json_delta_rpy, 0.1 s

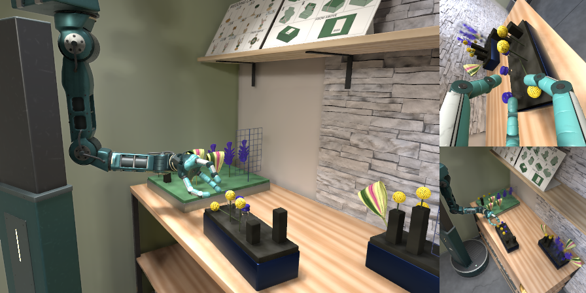R 205 -429 163, -12 -90 -42, 6 42 -91, 44, tips 0 -30 152, 26 15 152, -26 15 153. Base. Camera -569 -897 489, 85 49 -21, 50 -86 1

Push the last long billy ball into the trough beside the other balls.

{"arm": {"position": {"x": -0.1, "y": -1.3, "z": -4.6}, "grip": 0.29, "thumb": {"thumb_x": 0.0, "thumb_y": 0.9, "thumb_z": 0.2}, "middle": {"middle_x": 1.4, "middle_y": -0.6, "middle_z": 0.0}}}
